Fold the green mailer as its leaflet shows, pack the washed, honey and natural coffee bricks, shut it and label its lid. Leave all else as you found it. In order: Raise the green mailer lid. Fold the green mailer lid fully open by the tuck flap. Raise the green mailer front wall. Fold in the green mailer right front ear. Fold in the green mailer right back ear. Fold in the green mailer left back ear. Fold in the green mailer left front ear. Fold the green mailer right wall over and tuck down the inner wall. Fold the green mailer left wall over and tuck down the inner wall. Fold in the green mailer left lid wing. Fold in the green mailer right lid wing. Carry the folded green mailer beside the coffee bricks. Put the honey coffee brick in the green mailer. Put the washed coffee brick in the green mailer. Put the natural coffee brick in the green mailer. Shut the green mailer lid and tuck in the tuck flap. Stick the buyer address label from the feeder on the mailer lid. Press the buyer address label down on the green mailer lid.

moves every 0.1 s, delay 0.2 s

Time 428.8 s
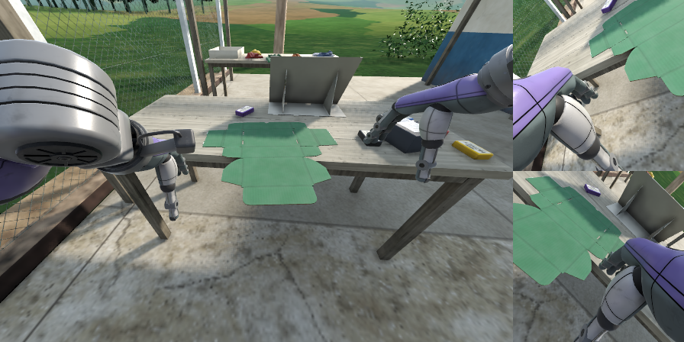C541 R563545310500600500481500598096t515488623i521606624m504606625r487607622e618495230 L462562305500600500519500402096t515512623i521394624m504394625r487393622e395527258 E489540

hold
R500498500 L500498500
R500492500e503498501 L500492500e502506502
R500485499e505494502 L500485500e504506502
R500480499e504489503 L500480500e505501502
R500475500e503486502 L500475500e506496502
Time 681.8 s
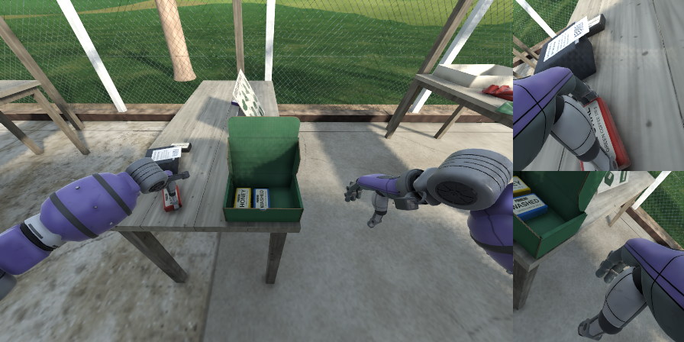C543 R569596311501600493479507598068t515506625i521589625m504588625r488589621e617566233 L426623346500600500545500410096t514515622i521399626m504401626r487402621e396569260 E500543

L500486500t500489503i500504501m500501500
L500480500t500488503r500503501
L501474500t500487503i500506501m500502500
L504470499t500486503
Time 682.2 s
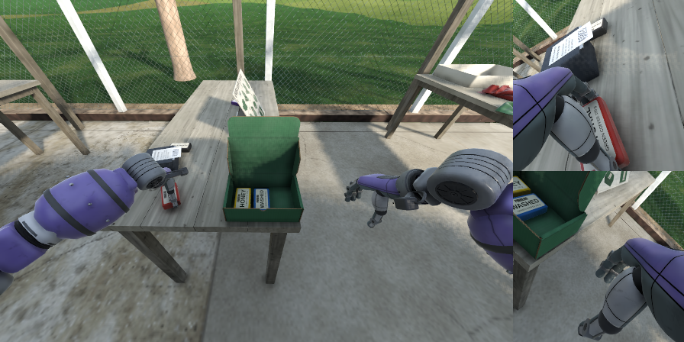C543 R569596311501600493479507598068t515506625i521589625m504588625r488589621e617566233 L426619346500600500545500410096t515514622i521398625m504400625r487401621e396568260 E500543

L507470498t500485504i500507502m500503500
L510471496t500484504e498490506
L512473495t500482504e499490507
L509482496t500481504i500507501m500503500
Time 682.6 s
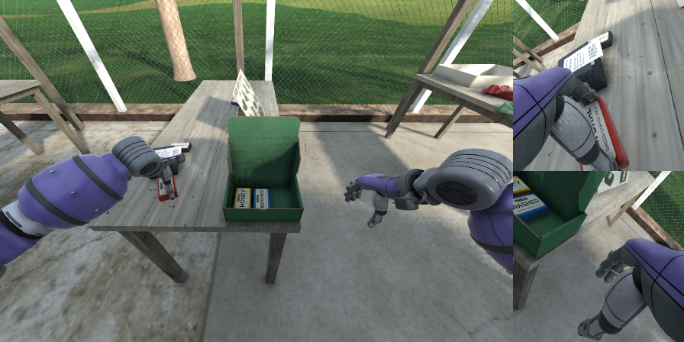C543 R569596311501600493479507598068t515506625i521589625m504588625r488589621e617566233 L428606345500600500545500410096t514514622i521399626m504401625r487401621e395565261 E500543

Lt500480504i500508502m500504500
Li500510502
Lt500479504i500511502m500505500r501504501
L502500499500501500500t499477504
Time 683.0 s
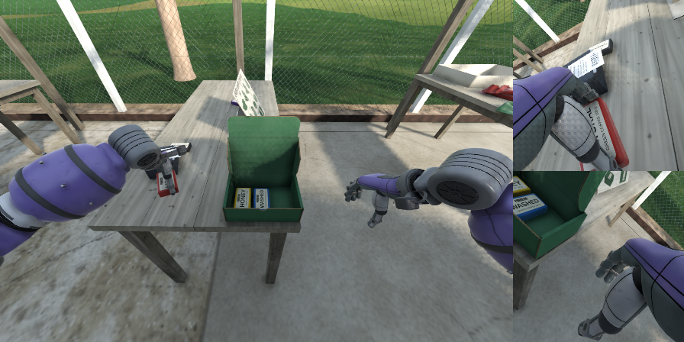C543 R569595311501600493479507598068t515506625i521589625m504588625r488589621e617566233 L430600344500600500545500410096t515513623i521398625m504400625r487400621e394562263 E500543

L513499492498507500500
L524499485497514500500
L529499481496518499500
L530499481496519499500
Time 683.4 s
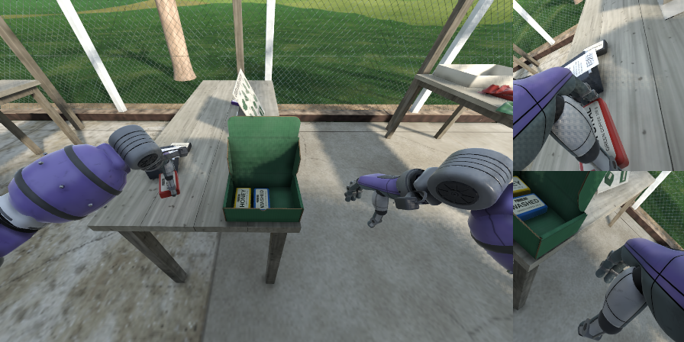C543 R569595311501600493479507598068t515506625i521589625m504588625r488589621e617566233 L434600342500600498538498408096t514513623i521399626m504401625r488401622e394562263 E500543

L531499480496519500500
L531499480495518500500
L531499481495518499500
L532498481496518499500t501476505m500505501r500503500
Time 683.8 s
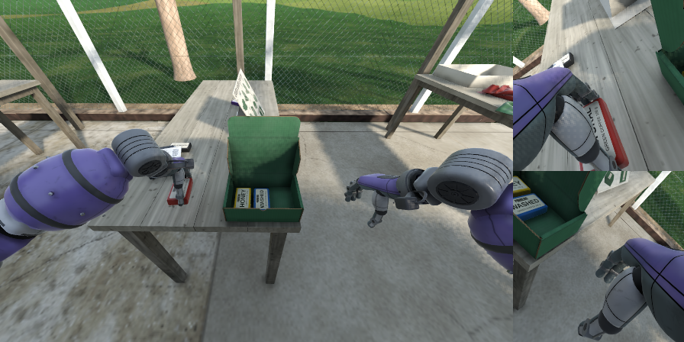C543 R569595311501600493479507598068t515506625i521589625m504588625r488589621e617566233 L447600333499600493512493401096t514513623i521399626m504401625r488401622e394562262 E500543

L537498481496518499500e509501510
L542499482496516500500e515503516
L547499487497510500500e524507521
L549500492498504499500e532511524
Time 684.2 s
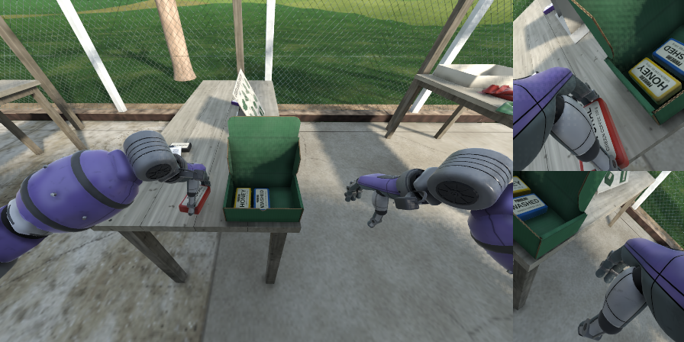C543 R569595311501600493479507598068t515506625i521589625m504588625r488589621e617566233 L462599325497599487486487402096t514514622i521399626m504401626r487401622e397563265 E500543

L550499497499500499500e537511526
L550500498500497500500e541510525
L550499500501495500500e545508524
L549500500501495500500e545506520
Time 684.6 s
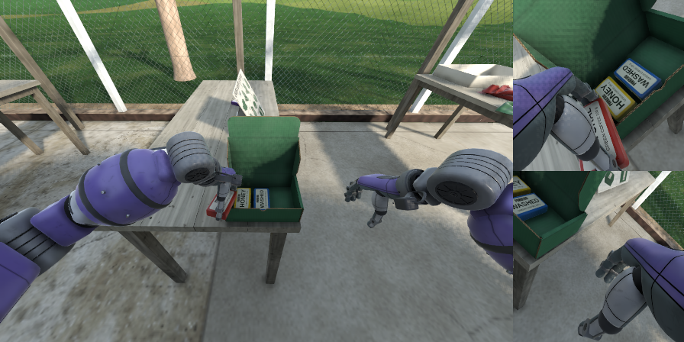C543 R569596311501600493479507597068t515506625i521589625m504588625r488589621e617566233 L482599321497599485481484403096t514514623i521399626m504401626r487401621e409567275 E500543

L549501500501495500500e547505518
L549499501501495500500e548502516
L547500506502495499500e545498513
L542501512504495499500e538488514
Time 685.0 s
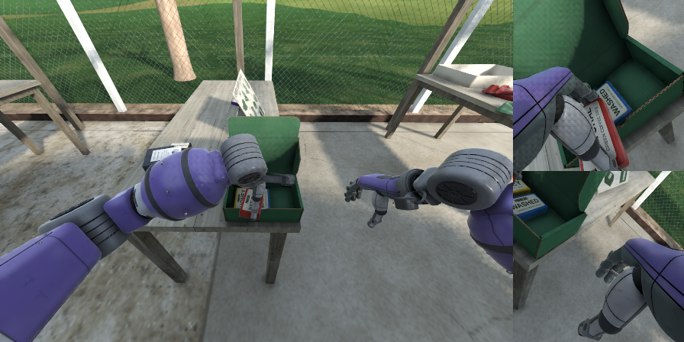C543 R569596311502600493479507598068t515506625i521589625m504588625r488589621e617566233 L503600322498599486488486402096t514514623i521399626m504401626r487401621e429570284 E500543

L531502521506495499500e528486511
L521503530507494499500e523491507
L515506532508495499500e519496503
L513512528507496499500e516500501
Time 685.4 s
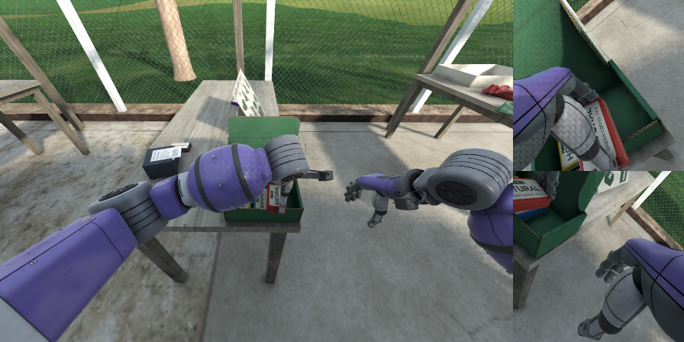C543 R569596311501600493479507598068t515506625i521589625m504588625r488589621e617566233 L520600328499600491496491400096t514514623i521399626m504401626r487401621e445567289 E500543

L509521520505498500500
L504528510
L501530505
L500526503
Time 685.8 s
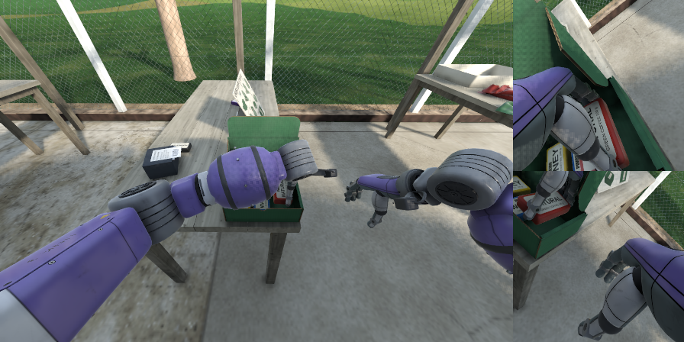C543 R569596311501600493479507598068t515506625i521589625m504588625r488589621e617566233 L525607339499600499501499400096t514514623i521399626m504401626r487401621e453566290 E500543

L500521501
L501517500
L500516500
L500514500
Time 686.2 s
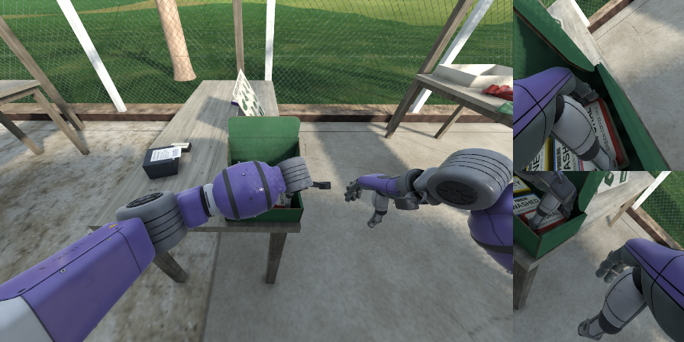C543 R569595311501600493479507598068t515506625i521589625m504588625r488589621e617566233 L525617340500600500500500400096t514514623i521399626m504401626r487401621e454571287 E500543

L500508500t501476504i500509502r500504501
L500504499
hold
L500503499499500500500
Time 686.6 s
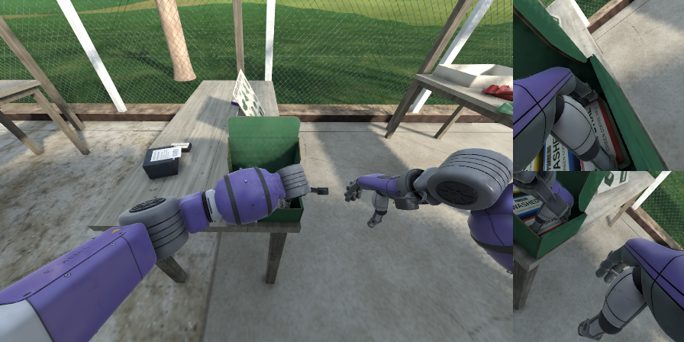C543 R569595311501600493479507598068t515506625i521589625m504588625r488589621e617566233 L525621340500600500501500400096t515513623i521399626m504401626r487401622e455573286 E500543

Lt500483504i500507502m500503500r500502500
Lt500494502i500502501m500501500r500501500
Lt500501500i500499500m500499500r500499500
Li500498499m500499500r500499500
Lt500501500i500498499m500498500r500498500
